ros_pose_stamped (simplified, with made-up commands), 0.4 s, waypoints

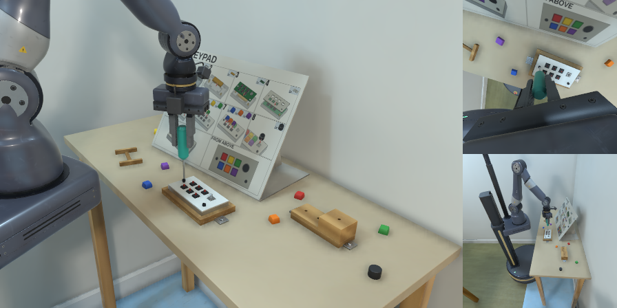R 328 -190 932, -1 0 -100, 22 -98 0, 24. Camera -389 -670 1308, 81 40 -43, 45 -89 1
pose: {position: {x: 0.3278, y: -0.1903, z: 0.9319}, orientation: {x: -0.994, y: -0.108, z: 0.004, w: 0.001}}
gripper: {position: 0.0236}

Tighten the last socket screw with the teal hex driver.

pose: {position: {x: 0.3278, y: -0.1902, z: 0.9316}, orientation: {x: -0.859, y: -0.511, z: 0.003, w: 0.004}}
gripper: {position: 0.0003}
